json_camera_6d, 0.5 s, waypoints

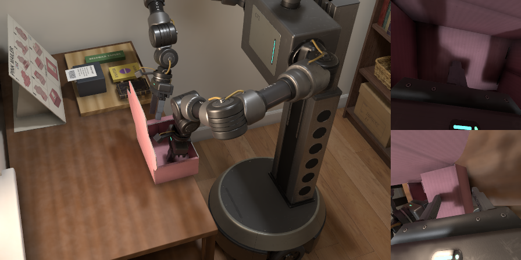R -145 -60 1824, -20 95 23, -32 -29 90, 74. L -91 99 1788, -30 64 71, -24 -77 60, 0. Base. Camera 2096, 2 -73 -69
{"right": {"position": [-0.145, -0.060, 1.824], "rotation": [-0.926, -0.105, -0.362, -0.321, -0.288, 0.902], "gripper": 0.074}, "left": {"position": [-0.091, 0.099, 1.788], "rotation": [-0.924, -0.008, -0.383, -0.241, -0.766, 0.596], "gripper": 0.000}, "base": [0.000, 0.000, 0.000]}

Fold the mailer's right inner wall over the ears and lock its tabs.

{"right": {"position": [-0.147, -0.015, 1.842], "rotation": [-0.905, -0.086, -0.417, -0.334, -0.463, 0.821], "gripper": 0.038}, "left": {"position": [-0.088, 0.108, 1.795], "rotation": [-0.929, 0.004, -0.370, -0.242, -0.763, 0.599], "gripper": 0.000}, "base": [0.000, 0.000, 0.000]}
